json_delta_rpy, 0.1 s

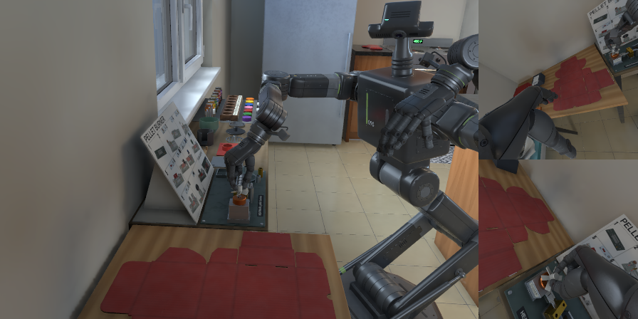R 593 82 115, 0 0 -100, 99 17 0, 3, tips 17 35 124, 16 60 125, 7 45 63, -10 43 56, -22 42 51. L 326 428 334, 0 0 -100, -100 0 0, 96, tips 15 12 123, 21 -106 124, 4 -106 125, -13 -107 122, -28 -104 102. Base. Camera 922 1155 630, -27 -89 -36, -96 28 2

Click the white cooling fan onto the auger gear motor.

{"right": {"position": {"x": -0.1, "y": 0.1, "z": 13.0}, "grip": 0.00, "thumb": {"thumb_x": -2.9, "thumb_y": -1.0, "thumb_z": 0.1}}}
